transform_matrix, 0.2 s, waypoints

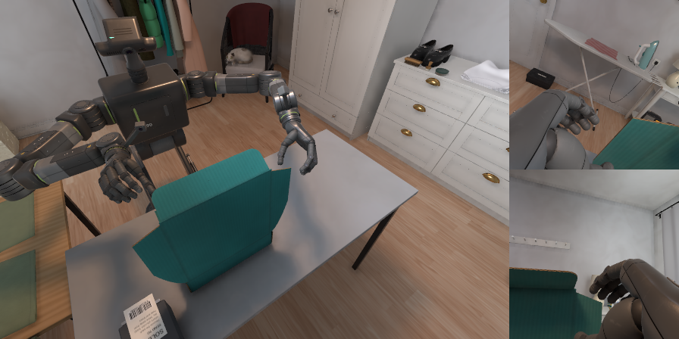R 614 -152 347, 88 28 -39, 48 -42 77, 52, tips 15 13 124, 20 80 125, 4 80 125, -12 81 121, -28 83 109. L 710 224 299, 41 -78 -47, -88 -47 0, 52, tips 15 -13 124, 21 -80 125, 4 -80 125, -13 -81 121, -28 -83 109. Base. Camera 1069 -138 782, -59 38 -71, 56 83 -1
right matrix: -0.054 0.479 0.876 0.614 0.862 -0.421 0.283 -0.152 0.505 0.770 -0.390 0.347; gripper: 0.052; thumb: 0.015 0.013 0.124; index: 0.020 0.080 0.125; middle: 0.004 0.080 0.125; ring: -0.012 0.081 0.121; little: -0.028 0.083 0.109
left matrix: 0.220 -0.883 0.414 0.710 -0.412 -0.469 -0.781 0.224 0.884 0.001 -0.467 0.299; gripper: 0.052; thumb: 0.015 -0.013 0.124; index: 0.021 -0.080 0.125; middle: 0.004 -0.080 0.125; ring: -0.013 -0.081 0.121; little: -0.028 -0.083 0.109
base: 0.000 0.000 0.000

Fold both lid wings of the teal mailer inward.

right matrix: -0.023 0.579 0.815 0.618 0.814 -0.462 0.351 -0.171 0.580 0.672 -0.461 0.344; thumb: 0.015 0.012 0.124; index: 0.021 0.080 0.125; little: -0.028 0.082 0.109
left matrix: 0.226 -0.883 0.411 0.710 -0.429 -0.469 -0.772 0.223 0.875 -0.002 -0.484 0.302; index: 0.021 -0.080 0.126; middle: 0.004 -0.081 0.125; little: -0.028 -0.083 0.110
